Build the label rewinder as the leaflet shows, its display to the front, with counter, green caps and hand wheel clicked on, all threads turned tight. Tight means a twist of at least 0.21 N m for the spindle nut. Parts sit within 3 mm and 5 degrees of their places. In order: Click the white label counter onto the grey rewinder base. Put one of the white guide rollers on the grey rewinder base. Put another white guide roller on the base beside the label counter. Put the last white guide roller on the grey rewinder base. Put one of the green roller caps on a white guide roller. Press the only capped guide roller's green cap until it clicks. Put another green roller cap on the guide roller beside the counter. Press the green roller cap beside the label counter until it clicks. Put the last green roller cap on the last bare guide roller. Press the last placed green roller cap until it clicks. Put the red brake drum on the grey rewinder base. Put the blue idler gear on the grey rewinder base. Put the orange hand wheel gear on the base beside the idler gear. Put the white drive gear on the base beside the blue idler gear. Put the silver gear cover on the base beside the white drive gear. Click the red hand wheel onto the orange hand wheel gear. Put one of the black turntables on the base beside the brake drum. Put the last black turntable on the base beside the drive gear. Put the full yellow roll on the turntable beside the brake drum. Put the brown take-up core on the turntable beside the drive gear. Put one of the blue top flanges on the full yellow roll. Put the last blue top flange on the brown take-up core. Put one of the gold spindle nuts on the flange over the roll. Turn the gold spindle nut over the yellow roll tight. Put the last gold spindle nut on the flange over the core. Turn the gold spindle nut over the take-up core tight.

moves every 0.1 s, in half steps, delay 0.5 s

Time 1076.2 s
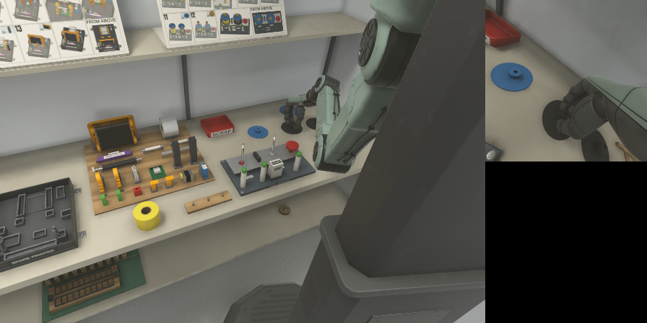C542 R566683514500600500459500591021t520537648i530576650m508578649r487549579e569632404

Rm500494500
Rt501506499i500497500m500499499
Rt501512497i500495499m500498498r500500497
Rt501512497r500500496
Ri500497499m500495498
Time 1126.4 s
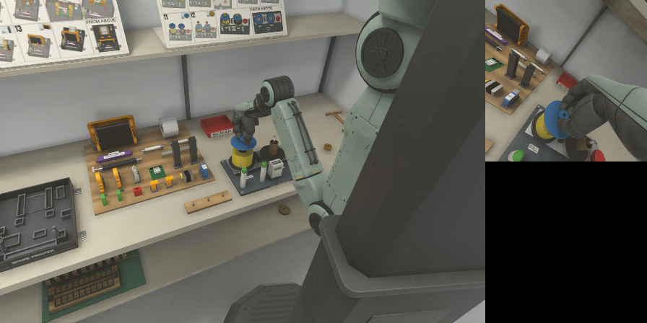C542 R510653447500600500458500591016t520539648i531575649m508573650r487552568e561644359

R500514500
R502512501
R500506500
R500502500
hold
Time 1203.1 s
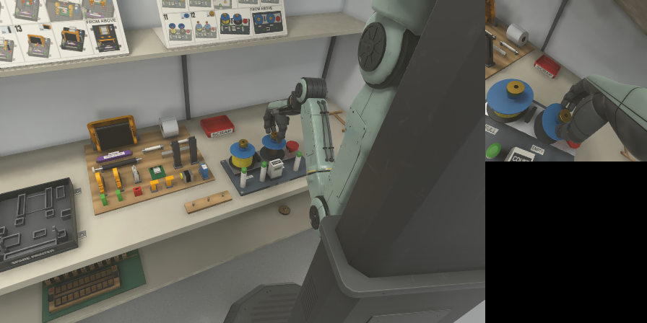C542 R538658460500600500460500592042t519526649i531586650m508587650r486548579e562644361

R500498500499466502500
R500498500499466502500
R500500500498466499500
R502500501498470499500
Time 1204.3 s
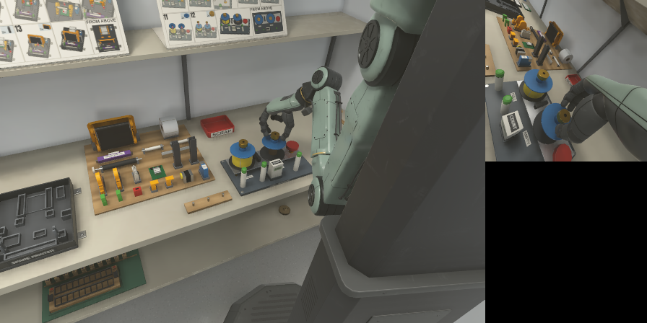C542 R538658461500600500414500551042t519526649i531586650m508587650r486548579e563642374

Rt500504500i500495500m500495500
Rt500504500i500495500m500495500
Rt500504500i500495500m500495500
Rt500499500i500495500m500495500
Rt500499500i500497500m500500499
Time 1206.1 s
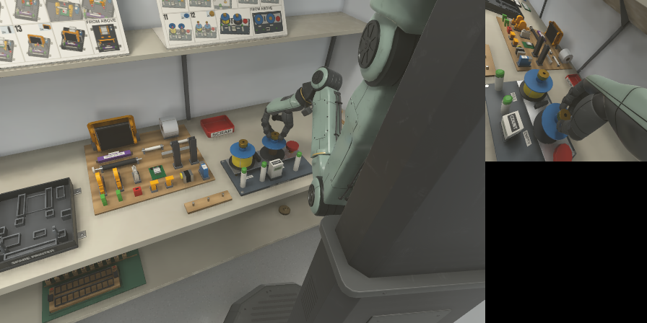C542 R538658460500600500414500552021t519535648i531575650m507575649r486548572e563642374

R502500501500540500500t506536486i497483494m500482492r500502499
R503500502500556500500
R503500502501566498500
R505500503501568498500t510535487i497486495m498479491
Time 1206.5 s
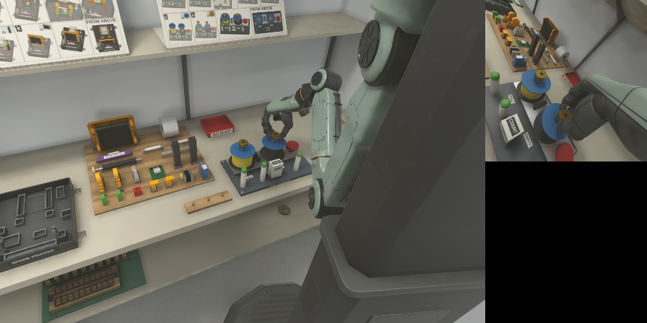C542 R538658460500600500422500562021t517535648i531574650m507576649r486550568e563643371

R508500503500564500500t514535487
R508498503500554500500
R509498504501540498500t518533487m500478490
R509498504
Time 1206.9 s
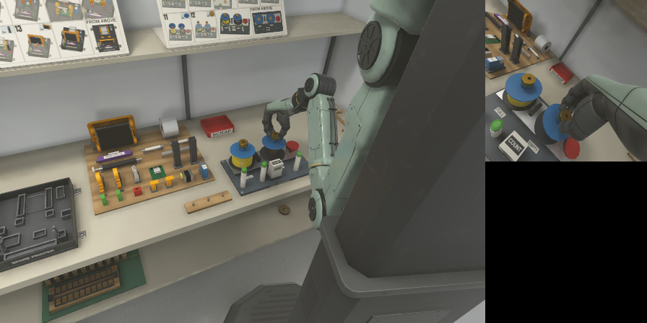C542 R537658460500600500450500587020t512536647i531571649m509578650r486552567e562644362

Rt521534487
hold
Rt523534487i496488495
Rt512518496i498494498m499488496
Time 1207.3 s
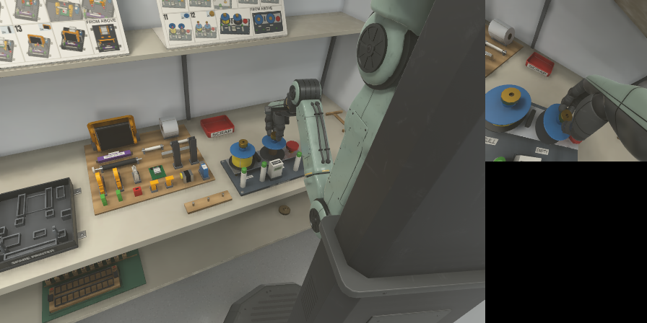C542 R537658460499600500486500599017t508537647i532570649m507578650r486552567e562644358

Rt499500500i500499500m500499500
Rt500499500i500501500m500501500
hold
R507500500t501500499i499500499m500501499
Rm500502500
Rt501495500i499502499m500505500r500500501
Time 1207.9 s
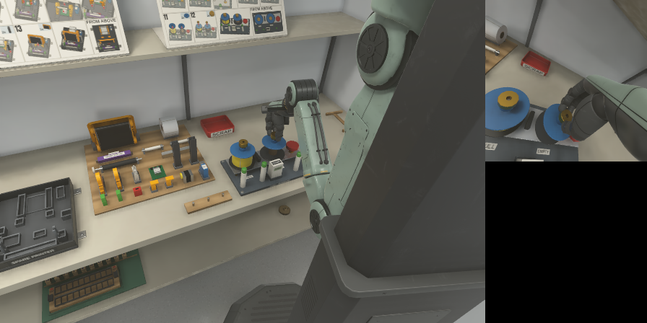C542 R537658460500600500487500599018t508537647i532570649m509578650r486552567e562644358

Rt505493501i499509500m500507500r500498505
Rt508494502i498510500m500504500r500497508
R500500500t508497502m500501500r500497508
Ri499502500m500499500r500499506
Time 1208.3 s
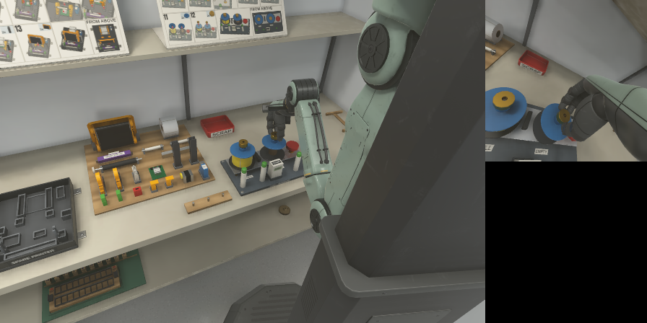C542 R538658461500600500489500599023t508535647i533574650m509579650r486552567e562644358

Rt503500501r500500504
Rt502501500
Ri500499501r500500502
hold
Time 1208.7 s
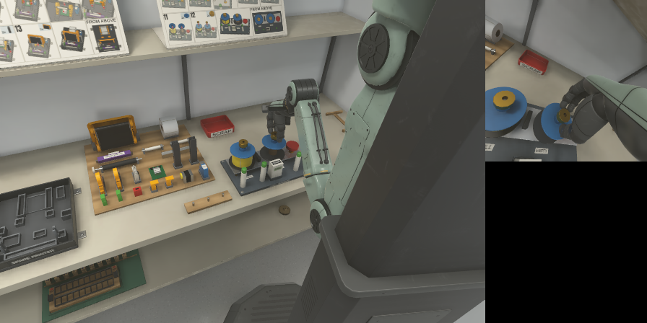C542 R538658460500600500489500599037t515528648i531584649m509585650r486549574e562644358

R503488499
R507468500
R525452502t500496500i500503500m500502500
R553444504t500493500i500507500m500506500
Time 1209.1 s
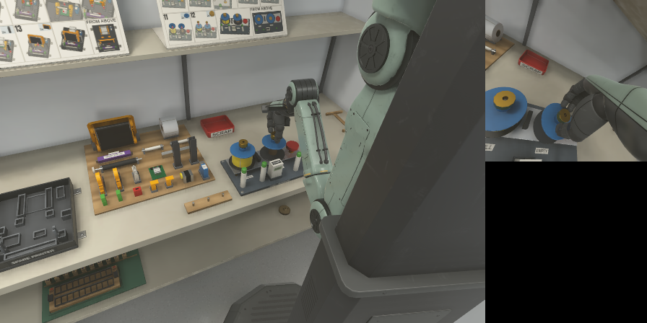C542 R538658460500600500489500599037t519529649i531584649m509584650r486549579e562644358

R569446506t500490500i500510500m499509500
R569450506t500489500i500510500m499511500
R557458505t500489500i500510500m500511500
R544468503t501492500i500508500m500508500
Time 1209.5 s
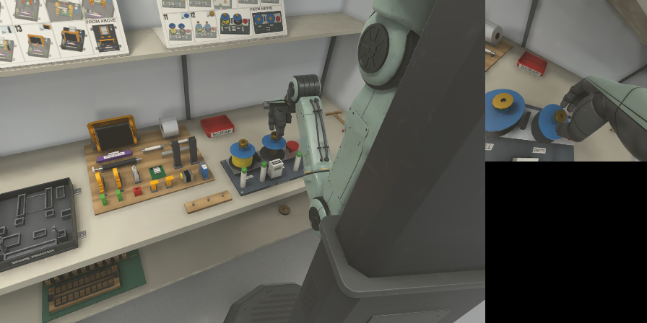C542 R541652461500600500489500599037t519528649i531584650m509585650r486548580e561644361

R529478503
R516486501
R509492501t500499500
hold
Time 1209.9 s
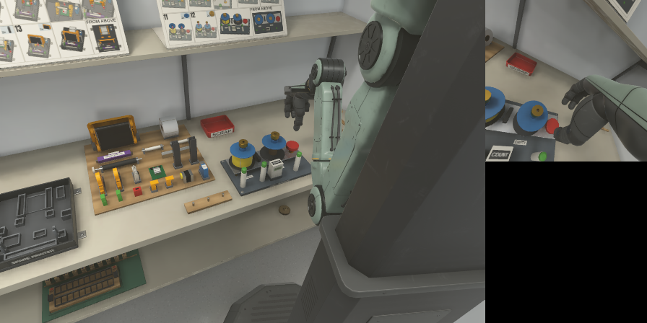C542 R554642462500600500489500599059t519517649i531595650m508596650r486548580e562643368

hold
hold
R487510498500486500500t500502500i500499500m500498500
R472520498500472500500t500505500i500496500m500495500
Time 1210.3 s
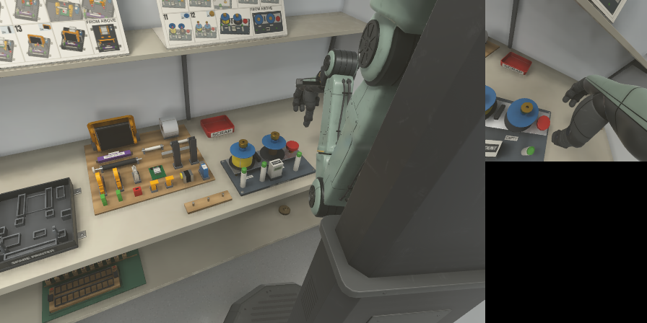C542 R559638462500600500489500599071t520511649i531601650m508601650r486548580e563642373

R468524498500466500500t500509500i500493500m500491500
R468522498500464500500t500511500i500490500m500490500
R471520497500464500500t500511500i500489500m500489500
R471520497502464501500t500503500i500494500m500495500
R471520497501462503500t500502500i500495500m500496500
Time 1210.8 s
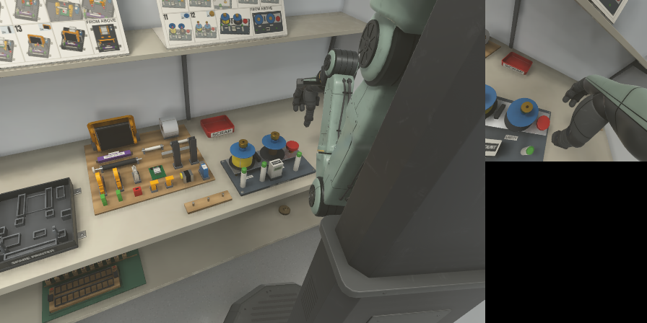C542 R557639462500600500482500598070t520511649i531601650m508600650r486548580e563643372

R472520498499462502500t500499500m500499500
R471518500500464500500t500509499i499494499m500495499r500500498
R470520499500464500500t500501500i500499500m500499500r501500500
R470522499499464502500t500501500i500501500m500501500r500500501
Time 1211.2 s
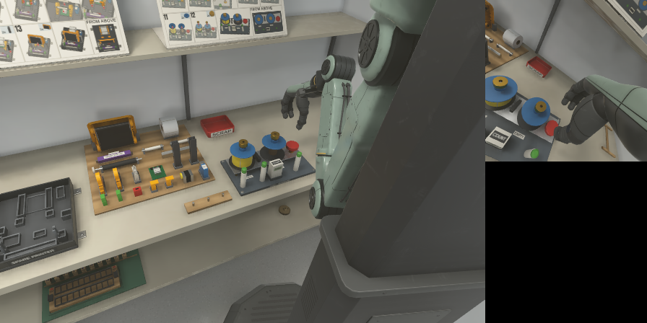C542 R551644461501600500456500590046t520524649i531589650m508588650r486548580e563643371

R470524499499464502500r500500501
R478532500500470500500m500501500
R490538500500480500500
R497530498499490502500
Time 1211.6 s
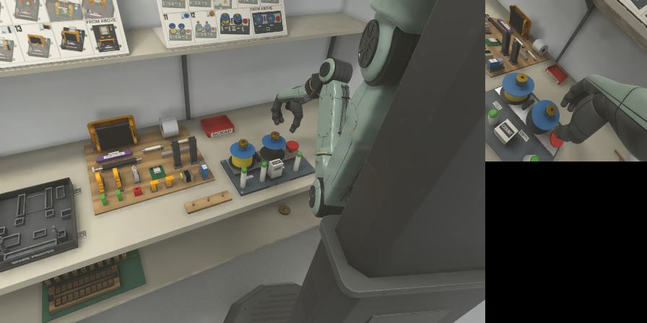C542 R544648461501600500432500573037t520527649i530584650m508584650r487548579e563642374

R498518499501496503500
R500508500
hold
hold
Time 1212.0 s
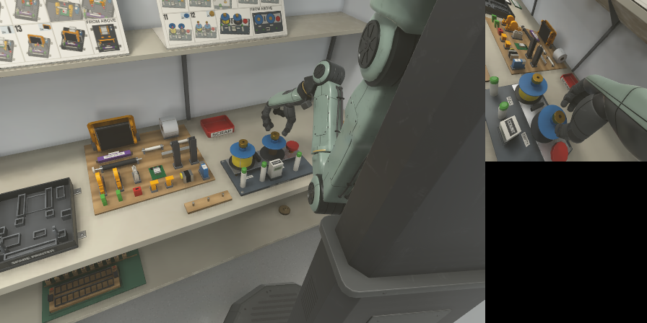C542 R538655461501600500416501554040t520526649i531586650m508586650r487548580e563642375

hold
hold
R501500498
R499500497t500502500i500497500m500498500
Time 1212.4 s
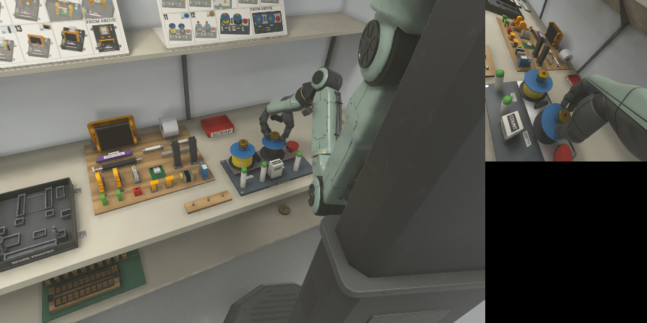C542 R538658461500600500414500552041t520526649i531586650m508586650r487548580e563642374

Rt500505500i500494500m500495500
Rt500505500i500494500m500495500
Rt500505500i500494500m500495500
Rt500504500i500494500m500495500
Rt500504500i500494500m500495500
Rt500499500i500496500m500495500
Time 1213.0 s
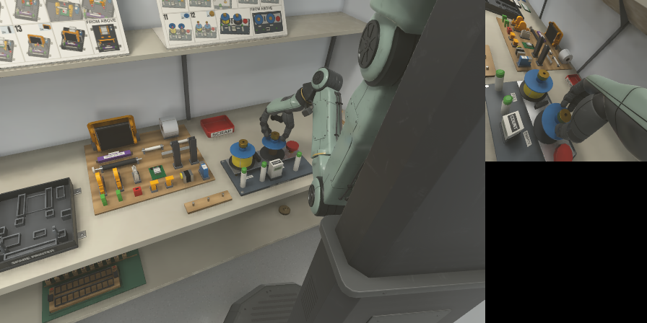C542 R538658460500600500414500552036t520528649i531583650m508584650r487548580e563642374

Rt500507498i499495498m500497498
Rt502524493i498488496m500490496r500500497
Rt504538485i497481493m499484492r500500496
Rt505542483i497479492m499482492
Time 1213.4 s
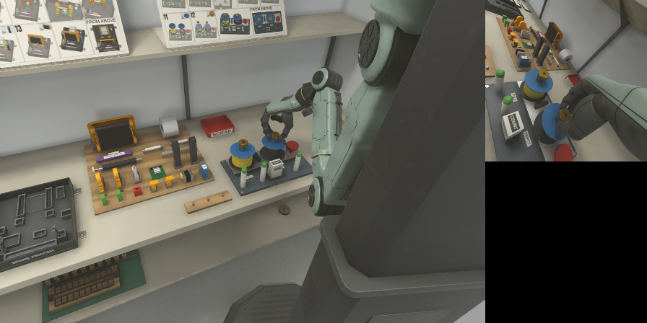C542 R538658460500600500414500552025t520532649i531576651m508577650r487548580e563642374

R500498500i497478491m499481491r500500496
Rt504540483
Rr500500497
Ri496478492r500501497
R500498500499500497500
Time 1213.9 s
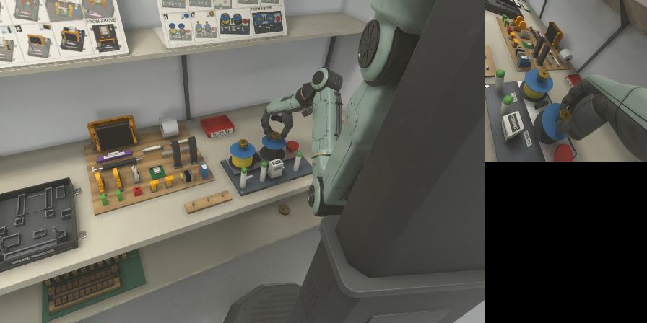C542 R538659460500600500414500552021t520535648i531575650m508576649r487549576e563642374

R500498500501512498500r500501497
R500498500500524500500
R500498500500530500500r500501497
R502498501500532500500
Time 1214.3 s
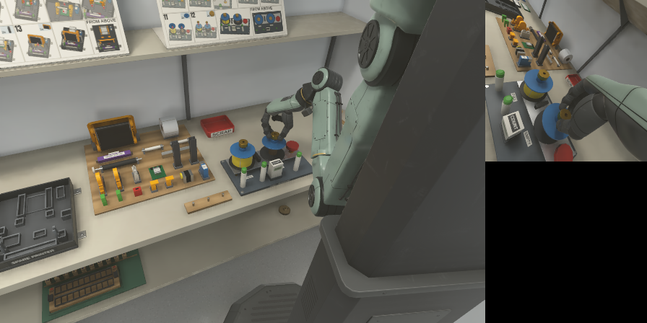C542 R538659460500600500415500552021t521535648i532574650m508576649r487549572e563642374

R502498501500532500500
R503498502500534500500i496481492m499479491r500501499
R503498502503536499500
R505498503503536499500
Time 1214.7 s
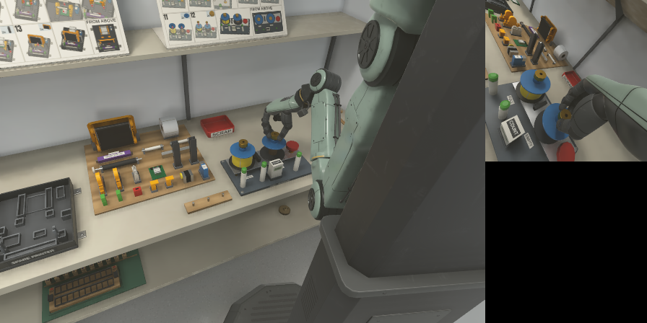C542 R538659460500600500421501562020t520536648i531573650m508576649r487550569e563643371

R507498504500532500500t511539483i496484493m497477490
R505498506500530500500
R508498506501530498500t515539483m497475489
R508498506501528498500
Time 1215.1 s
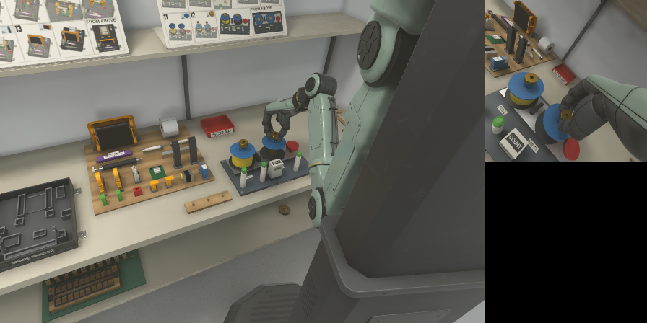C542 R537659460500600500442500581019t515536648i531571649m510578650r487551567e562644364

R508498506500518500500t517539483i497485494m498475488
hold
Rt519540483m497474488
R508498506499504497500
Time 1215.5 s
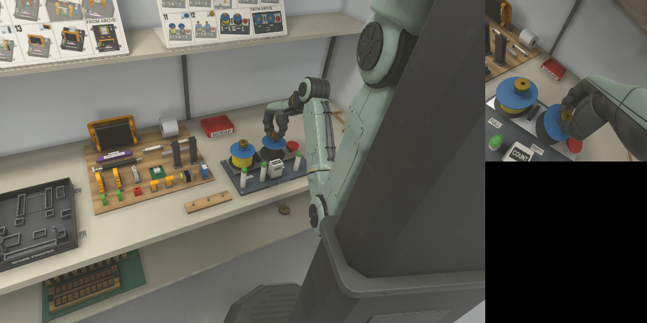C542 R537659460500600500460500592019t511537647i530570649m509579650r487551567e562644360

R507498504t520540482
hold
R507498504500506500500t520540482
R507498504500516500500
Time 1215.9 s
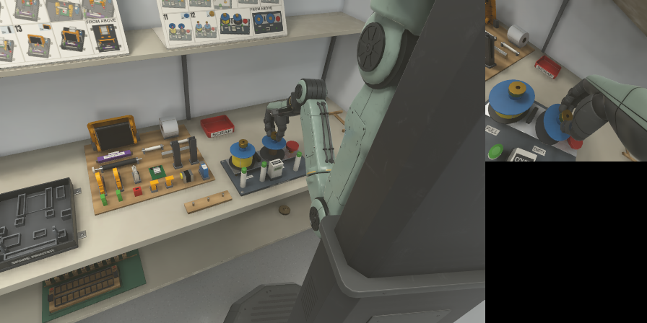C542 R537659460499600500466500594019t511537647i531569649m510579650r487551567e562644359

R507498504500528500500t520540482
R507498504501532498500
R507498504501530498500t522541481
R507498504500522500500
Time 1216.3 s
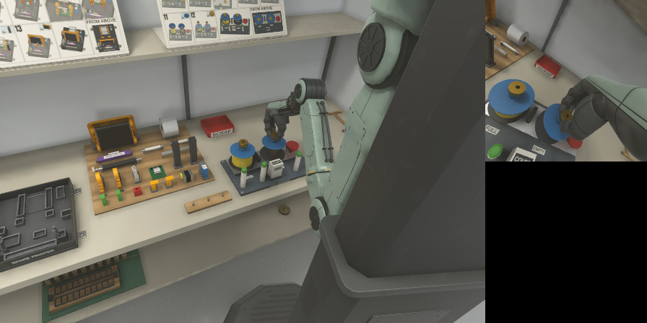C542 R537659460500600500467500594019t513537648i531570649m509579650r487551567e562644359

Rt508537483i496483494m498471486
R514498497t490519491i497483493m498478490
Rt489515494
R508500488t488513495i498482493m499484493
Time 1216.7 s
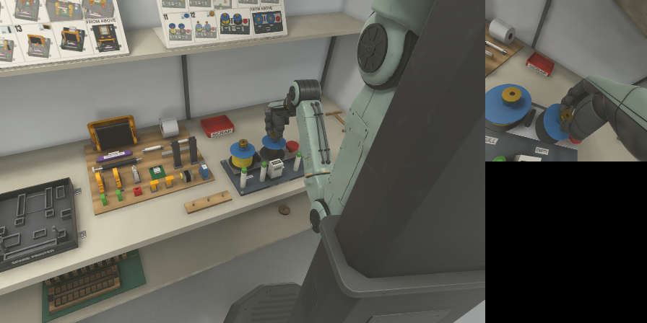C542 R537659460500600500484500599014t525540647i531568649m509579650r487551567e562644358

R507500493t488507498i498485495m500486495
R508500496t487501500i498487496m501489496r499501499
R506496495t486495503i499491497m501492497
R507492493t485492504i500494498m500495498
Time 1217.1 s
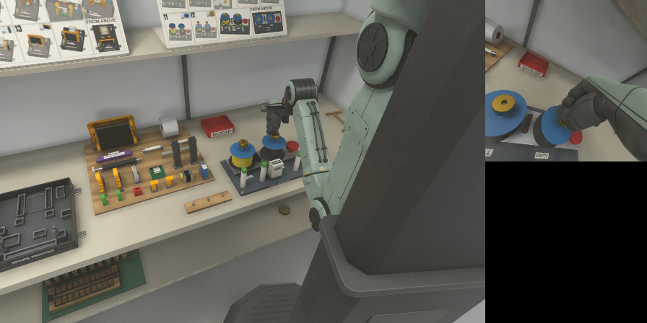C542 R537658462499600501488499599000t536562640i530567649m507570648r487551567e562644359

R507484493t486490504i500496498m500496498
R508478491t486489504i499496499m500496498r500500501
R508478488m500496499
R504484491498500499500t492495502i499496499r501499502
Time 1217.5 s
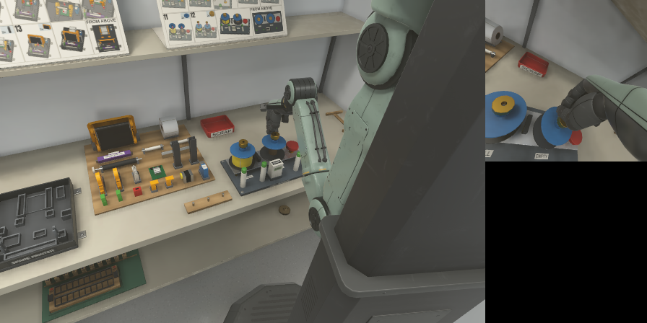C542 R537658462500600501489499599000t535560642i530566649m508569649r486552566e562644360

R501490496t497498501i500499500m500499500
Rt499498501r500499502
Rt499497502i501500501m500499501r500497512
Rt499500502i501498501m500497501
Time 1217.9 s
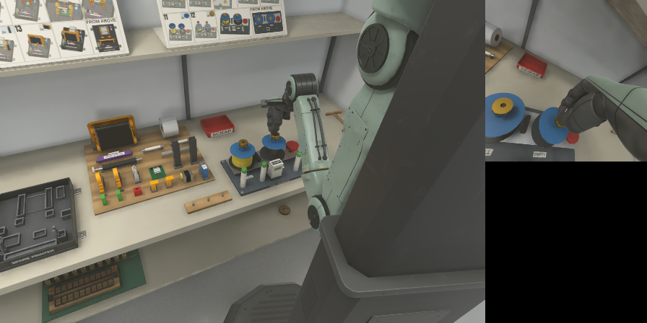C542 R538654461500600501489499599000t524550646i530566649m508569649r486552567e561644361

R500500500500498500500t500496501i500506501m500504501r500499507
R500500500500486500500t500493500i500510500m500509500r500500502
R500500500500472500500t500490500i500513500m500512500
R502500501500466500500t500489500i500512500m500511500
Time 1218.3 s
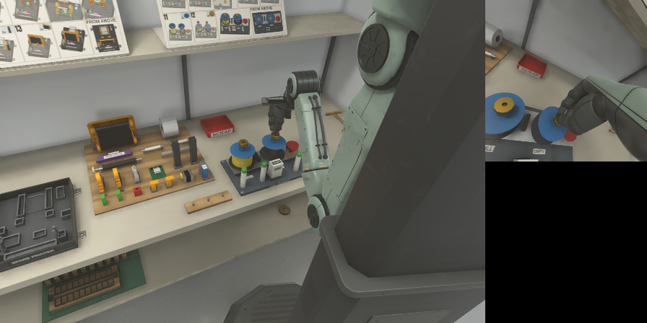C542 R538652461500600500489500599000t520546648i530564649m508566649r486550572e561644362

R502498501500466500500t500489500i500511500m500511500
R500498500500466500500t500491500i500509500m500509500
R500500500500466500500
R500502500499466502500
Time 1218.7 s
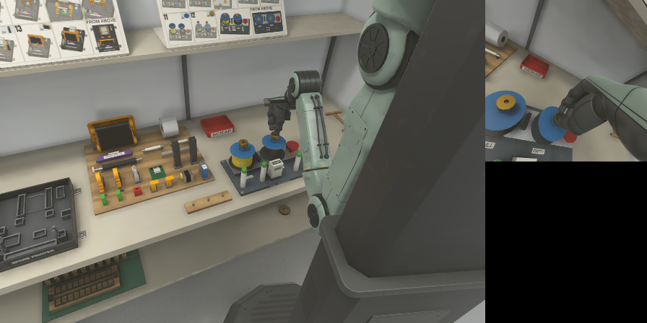C542 R538652460500600500482500598011t519541649i531571650m508571650r486549579e561644362

R503500499499466502500
R503498499500466500500
R500500500500466500500
R499500502500466500500
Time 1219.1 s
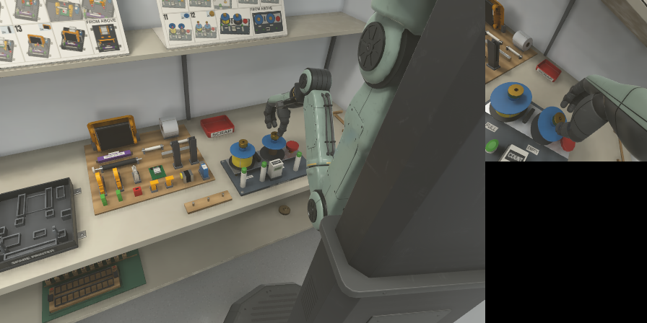C542 R538652461501600500454500589038t519528649i531585650m508585650r486548580e562643365

R500500500500466500500
R500500500499466502500
R502502501499470502500
R502508501500482500500
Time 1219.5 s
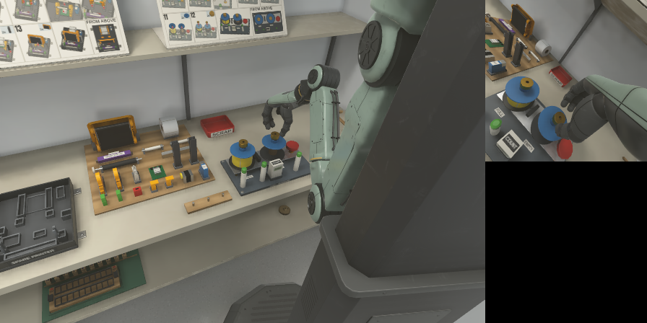C542 R538652461500600501432500573040t519527649i531585650m508586650r486548580e562643370

R500516500498494499500
R499522497
R499524497
R500520500
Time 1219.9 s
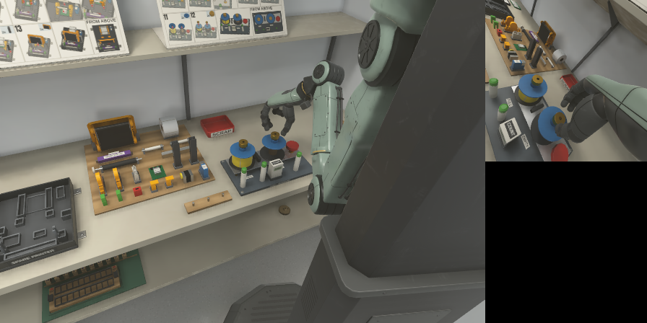C542 R538652461500600501416499554040t519527649i531585650m508586650r486548580e563642376

R501514503
R500508500
R500504500
hold
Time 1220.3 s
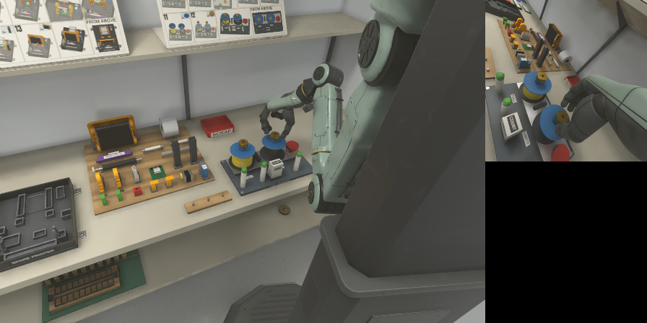C542 R538657460500600500414500551040t519527649i531585650m508586650r486548580e563642375

hold
hold
Rt500505500i500496500m500497500
Rt500507500i500494500m500495500
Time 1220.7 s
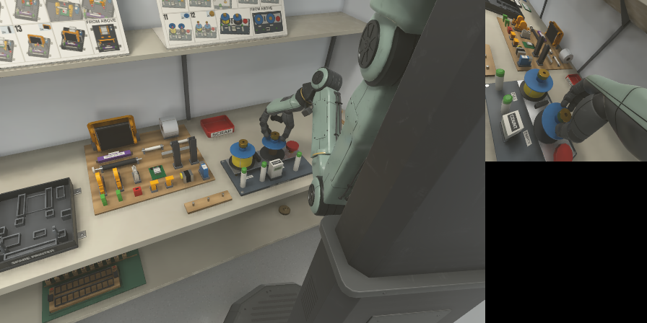C542 R538659461500600500414500551040t519527649i531585650m508586650r486548580e563642374

hold
Rt500505500i500494500m500495500
Rt500499500i500494500m500495500
Rt500499500i500494500m500495500
Ri500499499m500495500
Ri500500499m500495500
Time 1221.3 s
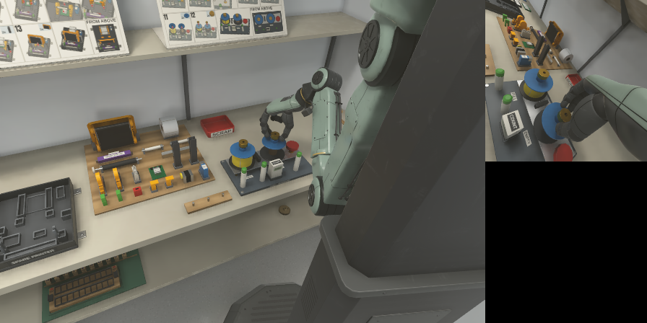C542 R538659461500600500414500551031t519532649i531581650m508582650r486548580e563642374

Rt501510498i499494499m500498499r500500499
Rt502523494i498487497m499492496r500500497
Rt503531490i498483495m499488494r500500496
Rt503527491i498485495
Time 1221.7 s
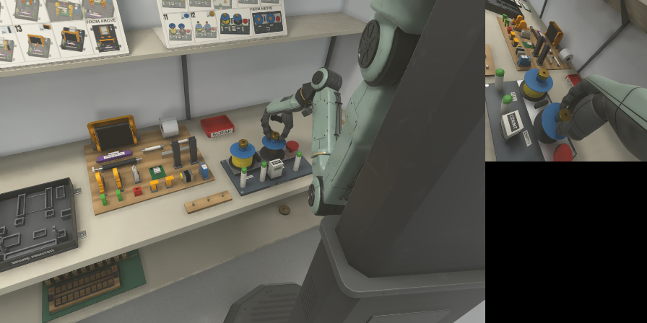C542 R538659461500600500414500551026t519531649i531576650m508576650r486548580e563642374

Rt503527491i497484495m500488495r500500497
Rr500500497
Rr500500497
Rr500501497
hold
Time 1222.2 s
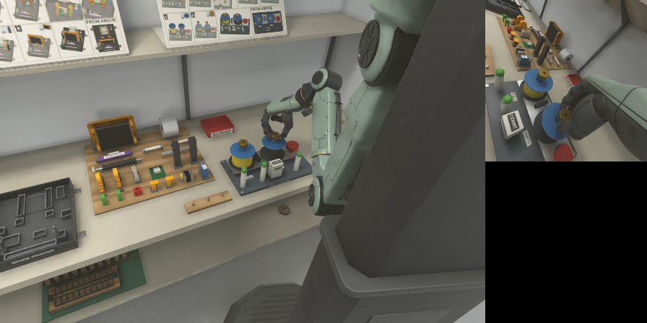C542 R538659461500600500414500551022t519534649i531575650m508575649r486549576e563642374

R500500500500506500500r500501497
R500500500500520500500
R500500500500530500500t504527491r500501497
R500500500501532498500t506531489i498483494m499486494
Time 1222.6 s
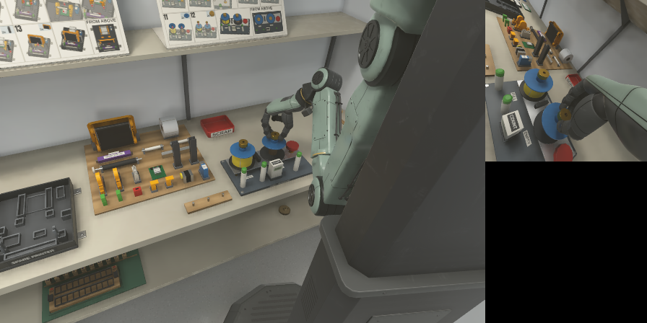C542 R538659461500600500414500551022t519534649i531575650m508575649r487549573e563642374

R502500501501530498500t508534487i497482493m499483492r500502498
R502500501500532500500t509538485i496481493m498481491
R501500503500532500500t510537485i496482493
R503500502501532498500
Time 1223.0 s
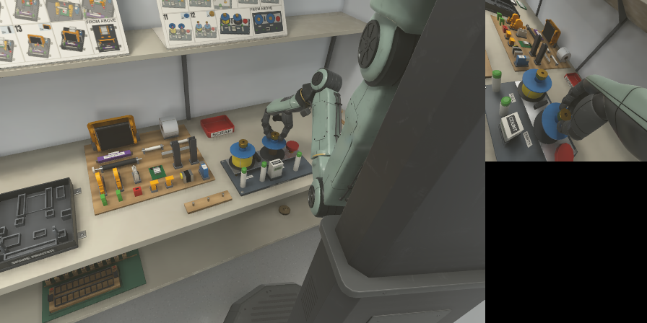C542 R538659460500600500420500560022t517534649i531574650m508576650r486550569e563643371

R507500504501532498500i497484494
R505498503502528501500
R504498505500524500500t512535486i496483493
R504498505501524498500
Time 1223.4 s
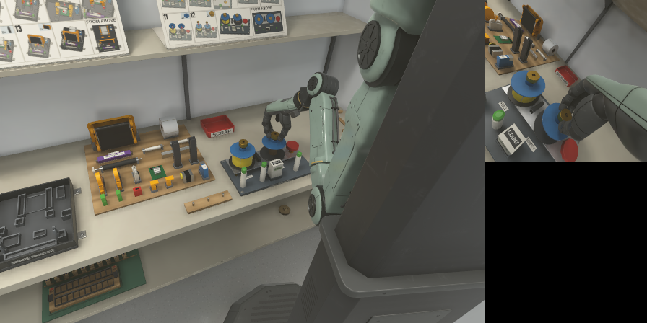C542 R538659460500600500433500575021t515535648i531572650m509577650r486552567e562643366

R504498505501520498500
hold
Rt515535486m501480491
hold
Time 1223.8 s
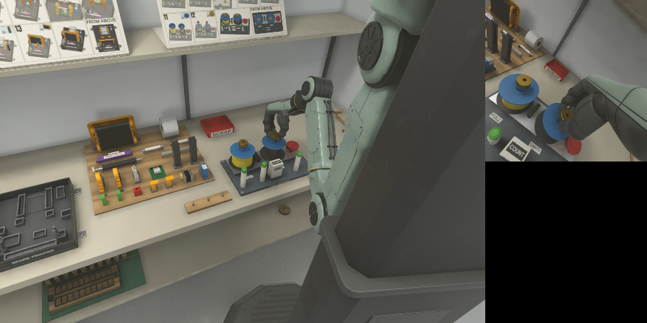C542 R538659460499600500453500588018t514537648i532571650m506576650r486552567e562644361

Rt516536486m500480491
R504498505500510500500
R502498504500526500500
R502498504500528500500t517536485i495483493
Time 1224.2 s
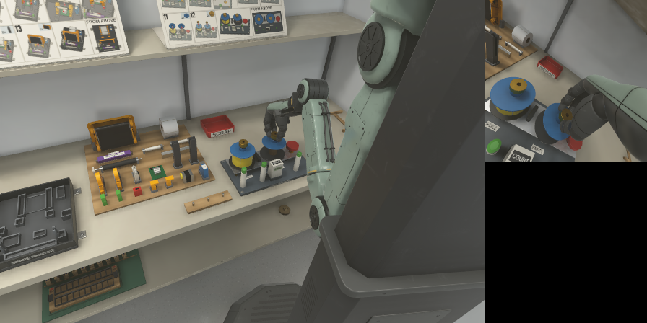C542 R538659460500600500462500592018t513537648i532571649m506576649r486552567e562644360

R505498503
R505498503501506498500t519536485
hold
Rt520537485m498479490
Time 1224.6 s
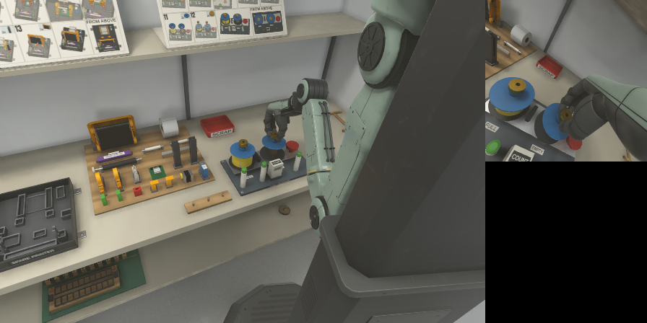C542 R538659460500600500466500594018t514536648i533571649m508576650r486552567e562644359

R505498503500504500500t511519495i497491497m499489496
Rt499500500i500499500m501500500
Rt500499500i500501500m501501500
hold
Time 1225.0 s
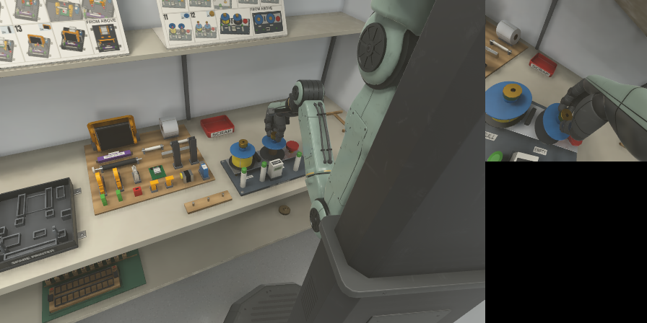C542 R538659460500600500474500597018t513536648i533570649m508577650r486552567e562644358

R505500503t501500500i499501500m500501500
R503500502
Rt500497499i499503499m500505500r500500501
Rt504494500i498510499m500508500r500498505
